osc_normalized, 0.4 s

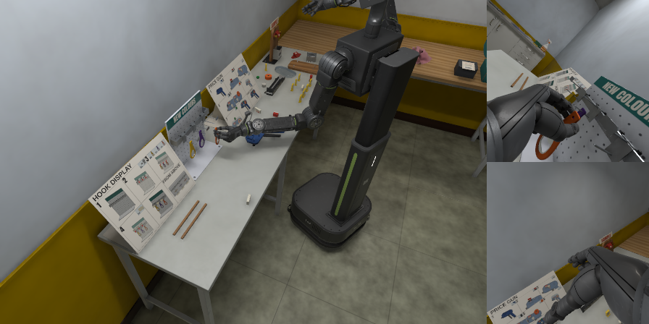R 432 -8 554, 27 79 -54, 93 -37 -8, 81, tips 13 -10 103, 18 89 104, 3 90 105, -11 90 102, -24 88 86. L 334 662 185, 82 57 -2, 57 -82 -4, 14, tips 13 -26 104, 20 -52 106, 5 -53 105, -8 -36 47, -19 -35 43. Base. Camera -675 1319 1154, 55 -45 -70, -63 -77 0

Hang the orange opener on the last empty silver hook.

[0.000, 0.000, 0.000, 0.000, 0.000, 0.000, -1.00, 0.000, 0.000, 0.000, 0.000, 0.000, 0.000, 0.000, 0.000, 0.000, 0.000, 0.000, 0.000, 0.000, 0.000, 0.000, 0.108, -0.104, 0.011, -0.023, 0.026, -0.128, 0.99, 0.000, 0.000, 0.000, 0.000, 0.000, 0.000, 0.000, 0.000, 0.000, 0.000, 0.000, 0.000, 0.000, 0.000, 0.000, 0.000, 0.000, 0.000]
